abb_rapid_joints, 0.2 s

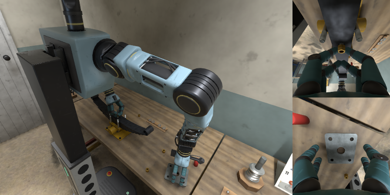R joints 28 92 -95 105 -118 26 8, 195 -470 61, 0 1 -100, -93 -37 0, 106, tips 18 -61 131, 19 61 131, -19 61 131, -19 -61 131. L joints 61 39 -120 127 -150 39 107, 210 -6 148, -2 -54 -84, 100 -5 0, 11, tips 18 14 130, 19 -13 130, -19 -6 127, -19 6 128. Torso joints 891. Base. Camera -245 -627 740, 64 56 -52, 66 -75 2
T_ROB_R: MoveAbsJ [27.6,91.8,-94.9,104.7,-117.6,25.8,8.3], vmax, fine, tool0;
T_ROB_R: g_MoveTo 105.8;
T_ROB_R: Set_thumb [18.5,-61.0,131.0];
T_ROB_R: Set_index [18.6,61.0,131.3];
T_ROB_R: Set_middle [-18.6,61.0,130.9];
T_ROB_R: Set_ring [-18.6,-60.9,131.0];
T_ROB_L: MoveAbsJ [60.6,39.1,-119.9,127.1,-150.2,38.8,106.6], vmax, fine, tool0;
T_ROB_L: g_MoveTo 11.4;
T_ROB_L: Set_thumb [18.5,14.4,130.3];
T_ROB_L: Set_index [18.6,-13.3,130.3];
T_ROB_L: Set_middle [-18.6,-5.8,127.5];
T_ROB_L: Set_ring [-18.6,5.7,127.7];
Set_torso [891.1];
Set_base [0.0,0.0,0.0];

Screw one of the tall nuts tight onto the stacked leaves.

T_ROB_R: MoveAbsJ [27.6,91.7,-94.9,104.6,-117.6,25.8,8.3], vmax, fine, tool0;
T_ROB_R: g_MoveTo 106.2;
T_ROB_R: Set_thumb [18.5,-61.4,130.9];
T_ROB_R: Set_index [18.6,60.7,131.1];
T_ROB_R: Set_middle [-18.6,61.2,130.9];
T_ROB_R: Set_ring [-18.6,-61.2,130.7];
T_ROB_L: MoveAbsJ [68.4,35.2,-124.9,124.5,-138.0,33.3,94.9], vmax, fine, tool0;
T_ROB_L: g_MoveTo 0.0;
T_ROB_L: Set_thumb [18.5,3.2,126.2];
T_ROB_L: Set_index [18.6,4.7,122.3];
T_ROB_L: Set_middle [-18.6,3.3,123.5];
T_ROB_L: Set_ring [-18.6,-3.3,123.7];
Set_base [-0.2,0.0,0.0];
